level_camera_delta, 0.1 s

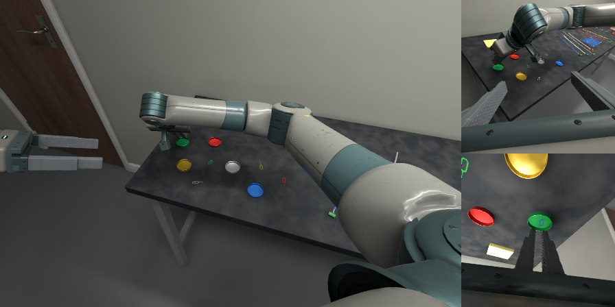R -178 547 631, 4 82 57, -100 0 8, 12. L -320 382 376, 82 43 37, 52 -33 -78, 128. Camera 588, 0 72 70, 100 0 0

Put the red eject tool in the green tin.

R540469481497501500503 L500500500500500500500
